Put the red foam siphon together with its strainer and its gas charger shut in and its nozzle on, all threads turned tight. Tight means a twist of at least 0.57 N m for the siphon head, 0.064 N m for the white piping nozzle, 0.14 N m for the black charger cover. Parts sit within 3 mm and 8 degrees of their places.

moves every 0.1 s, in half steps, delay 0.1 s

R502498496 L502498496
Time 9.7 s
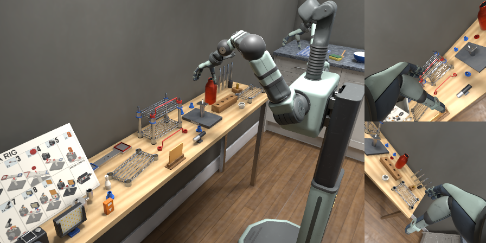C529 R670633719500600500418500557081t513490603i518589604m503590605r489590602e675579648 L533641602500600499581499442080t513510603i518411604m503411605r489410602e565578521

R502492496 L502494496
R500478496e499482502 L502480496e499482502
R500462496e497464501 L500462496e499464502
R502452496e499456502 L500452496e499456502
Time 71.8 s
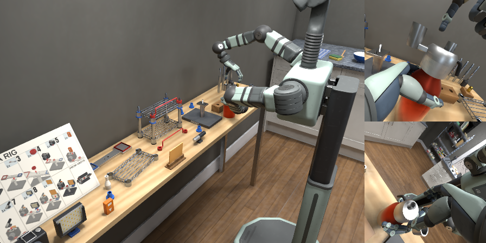C529 R578671679500600499590499457071t513497604i518581606m503581605r489581602e608599658 L580701683534526590594500465070t513503605i518419606m503422606r489419604e563650577

R502552496
R502562496502500501500t500503501m500499500r500498500
R502554496t500507501i500496500m500495500r500494500
R502536496t500506500
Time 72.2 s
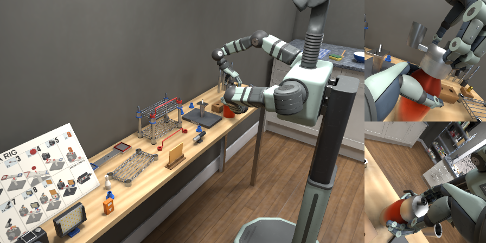C529 R578682679500600500590500457069t513499605i518581606m503581605r489580602e605605657 L580701683534526590594500465070t513503605i518419606m503422606r489419604e563650577

R503516497i500496500m500495500r500494500
Rt500498500i500496500m500495500r500494500
Rt500498500i500496500m500495500r500494500
R502500494i500496500m500495500r500495500
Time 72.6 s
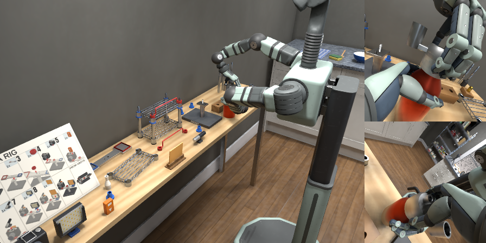C529 R578685679500600500590500457060t513501605i518574606m504573605r489571602e603609657 L580701683534526590594500465070t513503605i518419606m503422606r489419604e563650577

Ri500496500m500495500r500495500
Ri500496500m500495500r500495500
Ri500496500m500495500r500495500
Ri500495500m500495500r500495500
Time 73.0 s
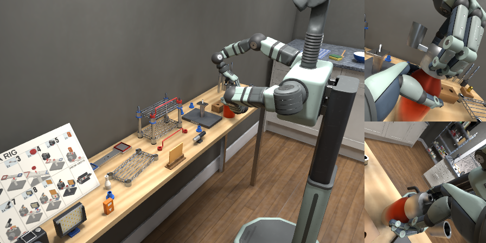C529 R578685679500600500590500457056t513500604i518570606m504568606r489565602e603609657 L580701683534526590594500465070t513503605i518419606m503422606r489419604e563650577

Rm500500499r500495500
Rt500510500m500497499r500500501
R501498498500502500500t501525498i500488498m500493498r500502500
R502498496500522500500t502540493i499479496m500488497
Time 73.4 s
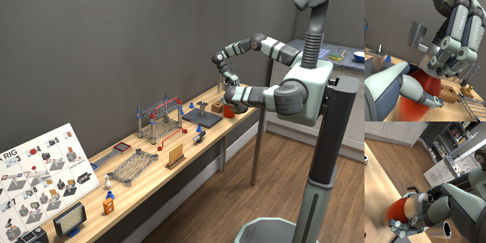C529 R578685679500600500590500456052t513504604i518569606m503567605r489562602e603609657 L580701683534526590594500465070t513503605i518419606m503422606r489419604e563650577

R502498496500548500500t503542490i499476494m500486496
R504498495499574502500t505543488i499473493m501484496r500499500
R505498493499594502500r500496500
R505498493500606500500
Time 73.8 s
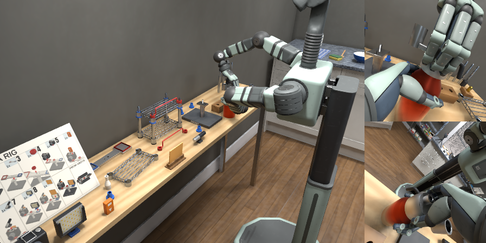C529 R578685679500600500565500424049t509506604i519568605m503566605r489563602e609607662 L580701683534526590593500464069t513503605i518419606m503422606r489419604e563650577

R503498493500608500500t509543488m500484496r500498500
R501498492500608500500
R501500494500608500500 Li497514502m501516499r501509501
R502500494499610502500
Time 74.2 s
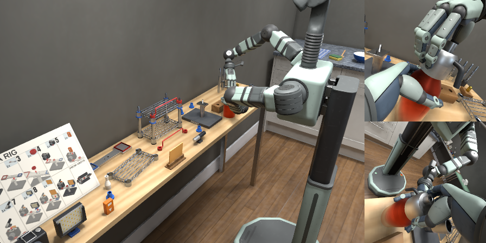C529 R578685679500600500483500401049t508505604i520567605m503566605r489560602e623597669 L580700683534526590593500464070t512503605i518419606m504422607r490419604e563650577

R502500494499610502500t511544488
R502500494500608500500e556450496
R501500494498608499500t512544488
R501502494497608501500 Lt500465500i498516502m500514498r501508501
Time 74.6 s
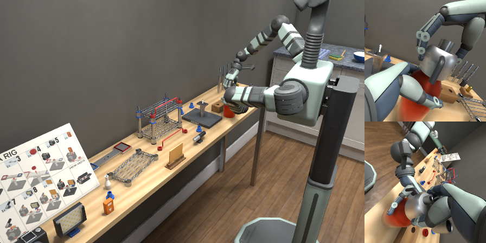C529 R577685679500600500418501443049t509505604i519567605m503566605r489560602e635586667 L580700683534526590593500464071t512504604i517417606m504423607r490420604e563650577

R502502494499608502500
R501502494500608500500t513544488i497474493
R501502494500608500500 Lm499515498r500507501
R501502494499604502500
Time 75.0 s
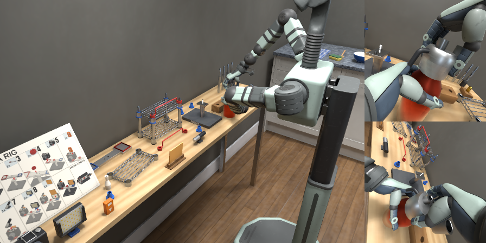C529 R577685679501600500402501518049t512505605i517568605m502566605r489560602e637578661 L580700683534526590593500464070t512504605i517419606m504422607r490420604e563650577

R501502494499598502500e444480448
R501502494499596502500
R501502494497596501500
R501502494497598501500
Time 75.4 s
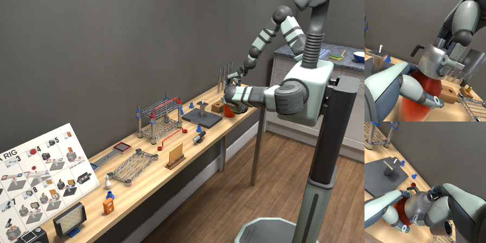C529 R578685680500600501430500572049t514506605i516568605m502566605r489560602e628574652 L580700683534526590594500465070t514504605i516419606m504422607r490420604e563650577

R499502493499602502500t506542488
R499502493500606500500
R498502495499610502500
R500502496499610502500
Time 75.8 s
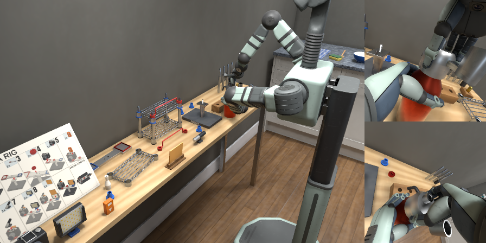C529 R578686680501600501508499600049t515506605i516568605m502566605r489560602e608579636 L580700683534526590593499465070t514503605i516419606m503422607r489420604e563650577

R500500496497610501500
R499500493497610503500t504542488
R499500493498608504500 Lt497465500i500514502r501505500
R499500493499598502500
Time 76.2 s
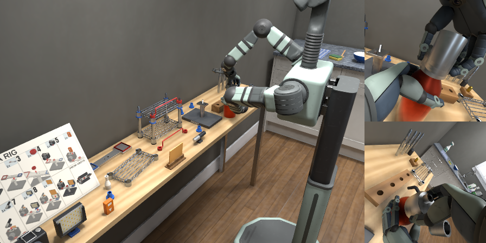C529 R579686680500600500576500564049t515506605i516569605m502566605r489560602e600590637 L580701683534526590593499464070t514503605i517419606m503422607r490420604e563650577

R498500495499572502500
R498500495499550502500 Lt497465500i500514502r501507500
R500498496499542502500t503542488
R500498496499540502500
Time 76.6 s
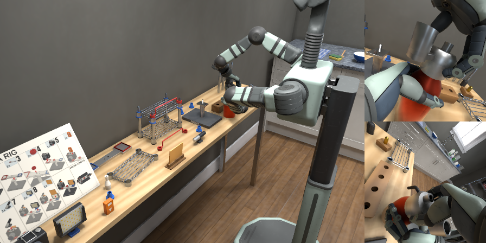C529 R579686680501600500596499526049t515506605i516569605m502566605r489560602e597598639 L580701683534526590593500464071t513503605i518418606m503422607r490419604e563650577

R500498496499540502500
R500498496500540500500
R501498494500540500500
R501498494499538502500t502542488i500472493
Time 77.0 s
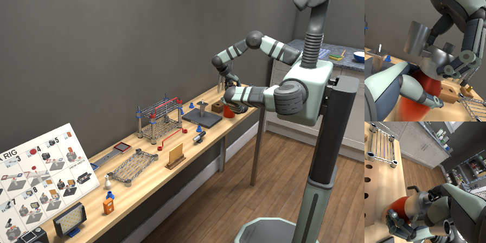C529 R578686679501600500600499497049t514506605i517569605m502566605r489560602e595604641 L580701683534526590593500465071t513503605i518418606m503422607r490419604e563650577

R502500494499538502500 Lr500508501
R502500496500540500500
R502500494500540500500
R501500494500538500500
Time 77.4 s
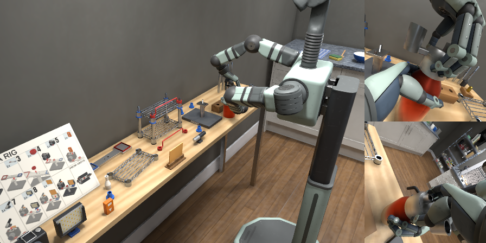C529 R578686679500600500595500469049t512506605i518568605m502566605r489560602e594609643 L580701683534526590593500464071t512503605i518418606m503422607r490419604e563650577

R502500494500538500500
R502500494500540500500
R502500494499540502500
R502500494499534502500e510506522
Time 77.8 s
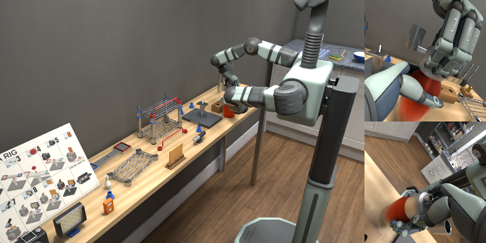C529 R578686679500600500584500446049t511506604i518568605m503566605r489560602e594611645 L580700683534526590593500464071t512504605i518418606m503422607r490419604e563650577

R502500494500518500500
hold
R501500494500502500500t510542489m501484495
Lt500465500
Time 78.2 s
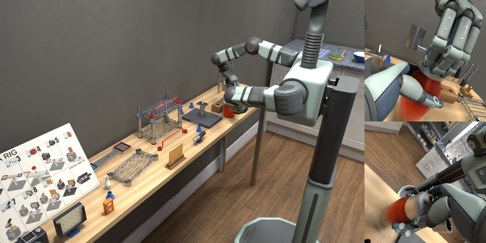C529 R578686679500600500578500437048t508506604i519568605m503566605r489560602e596612648 L580700683535526590593500464071t512504605i518418606m503422607r490419604e563650577

R502500494
Rt507527496i498483497m500490497
R502500494500498500500t501505500i500497500m500498500
R502498494500496500500t499500500i500501500m500501500
R502496494t499500500r500501500
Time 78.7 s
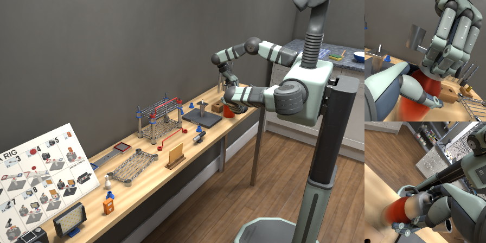C529 R578686679500600500578500438049t509505604i519568605m503566605r489560602e596612648 L580700683535526590593500464071t512503605i518418606m503422607r490419604e563650577

R502490494t499501500i500501500m500502500r500502500
R504480495t499501500i500501500r500502500 Lt501465500i498515502
R503464497t499498499i500504500m500504500r500505500
R503446497t502496500i500507500m500507500r500511500
